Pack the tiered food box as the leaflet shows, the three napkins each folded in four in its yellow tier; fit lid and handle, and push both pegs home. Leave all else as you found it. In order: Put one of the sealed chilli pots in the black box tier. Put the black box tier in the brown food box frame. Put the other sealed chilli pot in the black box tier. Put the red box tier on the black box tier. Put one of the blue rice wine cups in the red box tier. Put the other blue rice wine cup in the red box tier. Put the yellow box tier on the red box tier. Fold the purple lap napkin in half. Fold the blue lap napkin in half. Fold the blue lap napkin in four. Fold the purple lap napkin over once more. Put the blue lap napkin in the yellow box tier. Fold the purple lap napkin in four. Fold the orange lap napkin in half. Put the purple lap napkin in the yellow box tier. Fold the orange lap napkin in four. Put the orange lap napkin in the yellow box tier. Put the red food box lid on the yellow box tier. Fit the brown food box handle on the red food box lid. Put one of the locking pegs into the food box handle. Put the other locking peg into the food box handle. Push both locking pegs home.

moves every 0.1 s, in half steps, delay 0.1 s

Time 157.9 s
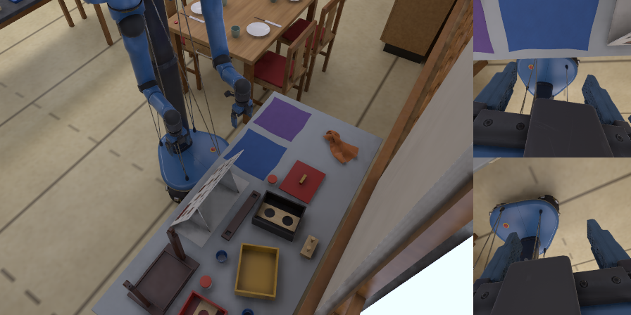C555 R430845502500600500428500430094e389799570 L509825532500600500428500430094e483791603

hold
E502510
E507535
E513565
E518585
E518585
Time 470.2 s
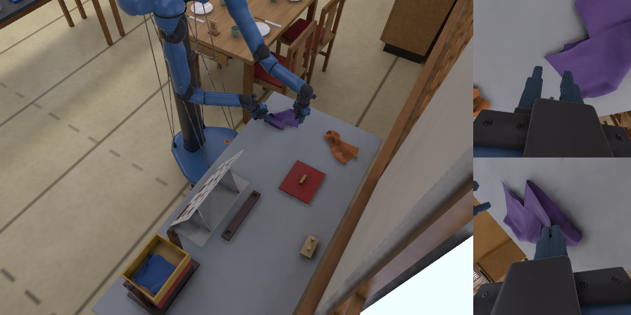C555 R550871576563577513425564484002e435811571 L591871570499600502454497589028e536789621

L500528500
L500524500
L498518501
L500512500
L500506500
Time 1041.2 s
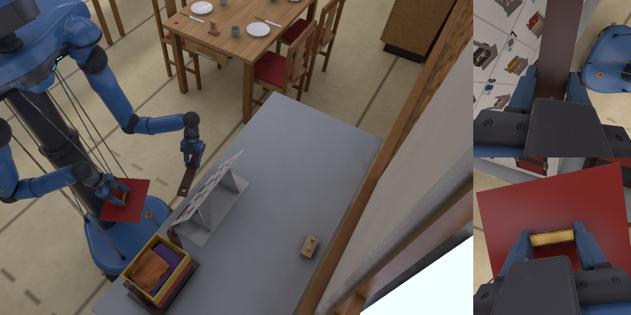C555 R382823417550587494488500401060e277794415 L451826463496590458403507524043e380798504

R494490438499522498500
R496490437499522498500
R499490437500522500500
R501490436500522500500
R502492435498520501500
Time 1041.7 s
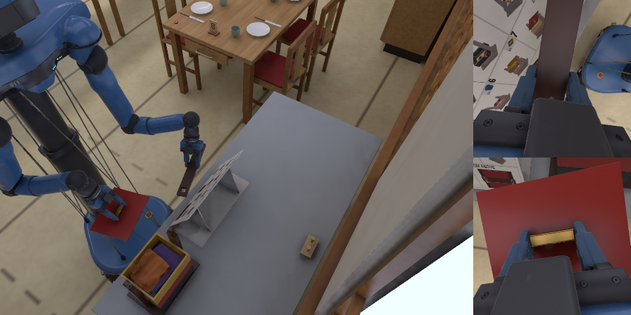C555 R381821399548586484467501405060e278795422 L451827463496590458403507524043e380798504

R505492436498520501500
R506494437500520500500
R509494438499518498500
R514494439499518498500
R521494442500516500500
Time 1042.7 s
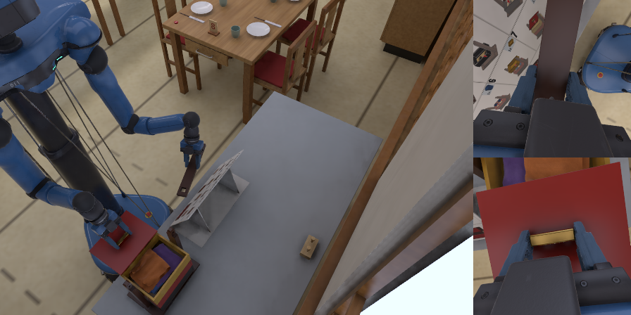C555 R394820369542587473446500416060e303800419 L452827463496590458403507524043e380798504

R524498485
R510496494
hold
hold
hold
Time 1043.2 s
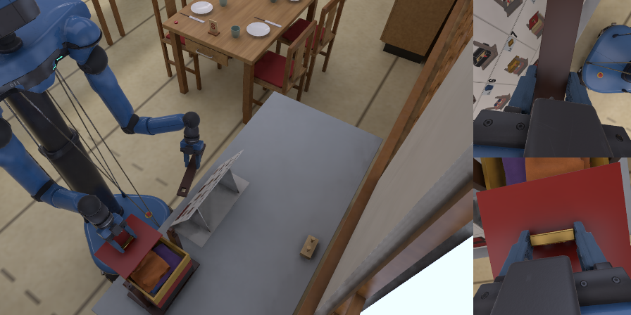C555 R397819367542586472445500416060e307800417 L452827463496590458403507524043e380798504

R505498497
R510500494
R515500491
R519498488
R522496486
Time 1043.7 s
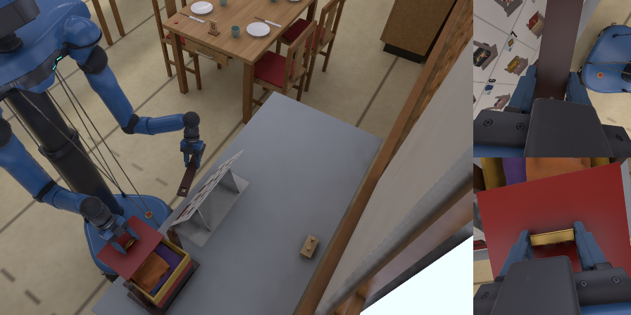C555 R400820366542586473445500416060e309800416 L452827463496590458403507524043e380798504

R524498485
R526498484
R526498484
R526498484
R526498484
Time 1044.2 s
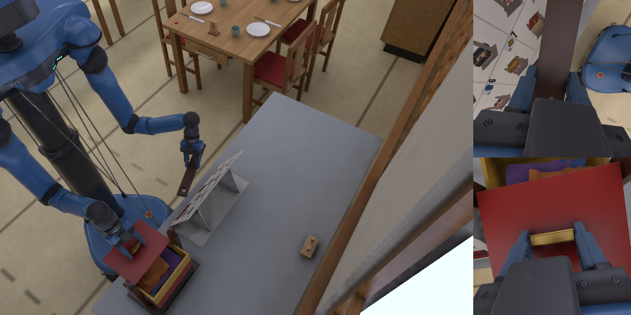C555 R407820361542586473445500416060e316799412 L452827463496590458403507524043e380798504

R526498484
R524498485
R524498485
R526498484
R526498484
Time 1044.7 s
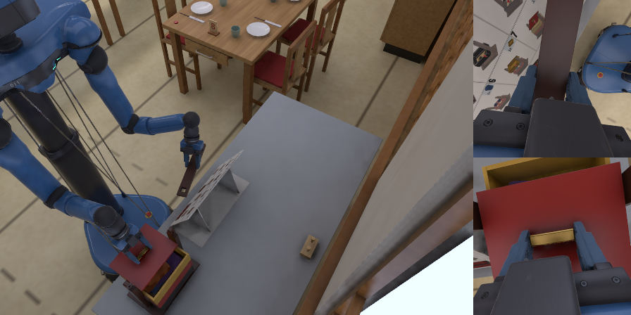C555 R414820356542586473445500416060e323798408 L452827463496590458403507524043e380798504

R526498484
R526498484
R524498485
R519502488
R515504491
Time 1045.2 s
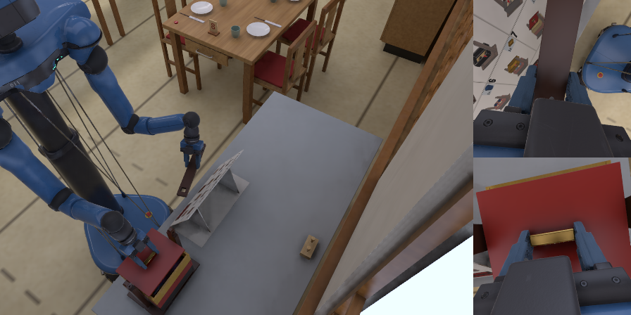C555 R421821352542586473445500416060e329796404 L452827463496590458403507524043e380798504

R510504494
R507502496
R503502498
R502502499
hold
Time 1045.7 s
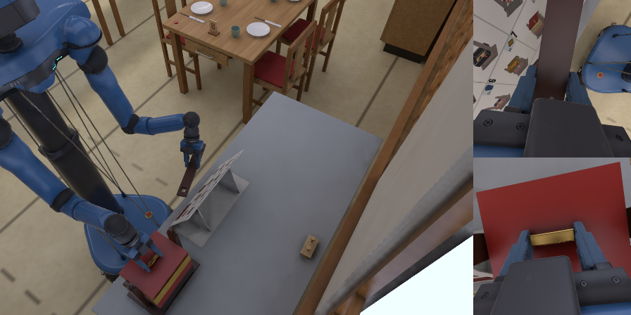C555 R424822350542586472445500416060e332795403 L452827463496590458403507524043e380798504

R500498500
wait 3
R498498501
R498500501
R498502501
R500504500
R500504500
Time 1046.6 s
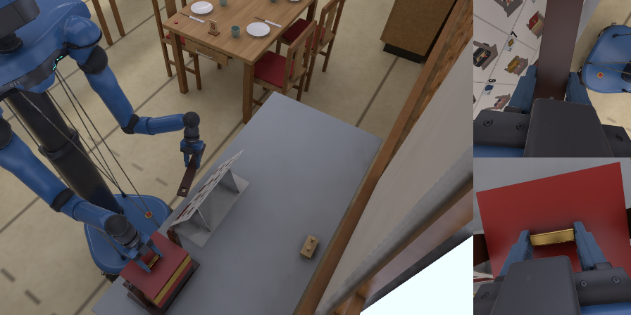C555 R424823350542586472445500416060e332795403 L452827463496590458403507524043e380798504

R498502501
R498502501
R498502501
R498502501
R498504501
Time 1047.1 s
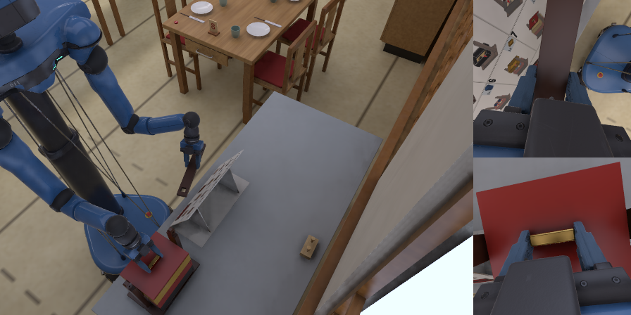C555 R424825350542586472445500416060e331795403 L452827463496590458403507524043e380798504

hold
R500506500500500500500
R500508500
hold
R500498500
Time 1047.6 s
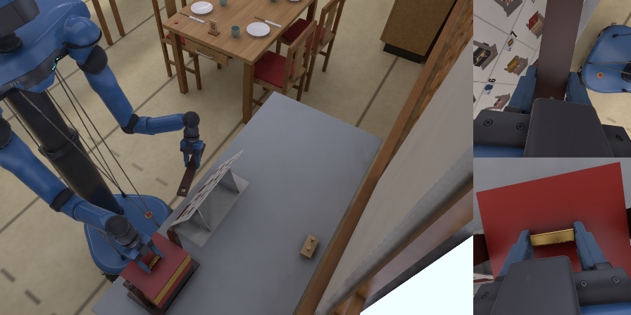C555 R424825350542587473445500416060e332795403 L451826463496590457403507524043e380798504

hold
hold
hold
hold
hold
